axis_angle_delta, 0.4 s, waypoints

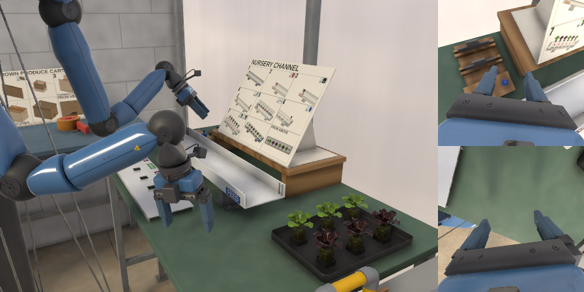R 537 -93 909, 12 9 -99, 98 -17 11, 94. L 404 565 994, 65 10 -75, 15 -99 1, 58. Base. Camera 758 -739 1321, -21 92 -33, 98 22 -2

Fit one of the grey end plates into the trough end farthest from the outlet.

right position: 0.0 0.0 0.0
left position: 8.2 13.8 -1.5; rotation: 0.05 -0.08 1.00 28.6
base: 0.0 0.0 0.0
